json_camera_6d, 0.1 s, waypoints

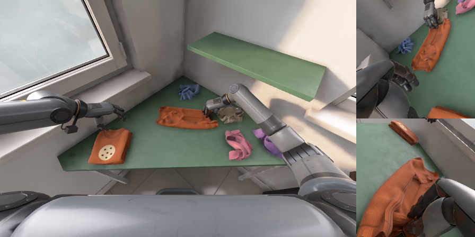R 184 -19 737, -12 55 82, -99 -12 -6, 2, tips 16 34 124, 24 52 125, 6 52 125, -13 48 121. L -288 21 536, 1 58 81, -70 59 -41, 62, tips 17 -7 123, 27 -86 125, 6 -86 125, -16 -86 121. Base. Head 0 54. Camera 1401, 0 -58 -81
{"right": {"position": [0.184, -0.019, 0.737], "rotation": [-0.072, 0.823, -0.563, -0.991, -0.125, -0.057], "gripper": 0.002, "thumb": [0.016, 0.034, 0.124], "index": [0.024, 0.052, 0.125], "middle": [0.006, 0.052, 0.125], "ring": [-0.013, 0.048, 0.121]}, "left": {"position": [-0.288, 0.021, 0.536], "rotation": [0.716, 0.566, -0.409, -0.698, 0.586, -0.411], "gripper": 0.062, "thumb": [0.017, -0.007, 0.123], "index": [0.027, -0.086, 0.125], "middle": [0.006, -0.086, 0.125], "ring": [-0.016, -0.086, 0.121]}, "base": [0.000, 0.000, 0.000], "head": [0.000, 0.949]}

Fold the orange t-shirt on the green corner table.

{"right": {"position": [0.176, -0.029, 0.722], "rotation": [-0.092, 0.837, -0.540, -0.973, -0.191, -0.129], "gripper": 0.000, "thumb": [0.021, 0.066, 0.111], "index": [0.023, 0.034, 0.117], "middle": [0.006, 0.043, 0.121], "ring": [-0.013, 0.048, 0.121]}, "left": {"position": [-0.288, 0.020, 0.536], "rotation": [0.718, 0.565, -0.407, -0.696, 0.588, -0.412], "gripper": 0.062, "thumb": [0.017, -0.007, 0.123], "index": [0.027, -0.086, 0.125], "middle": [0.006, -0.086, 0.125], "ring": [-0.016, -0.086, 0.121]}, "base": [0.000, 0.000, 0.000], "head": [0.000, 0.942]}
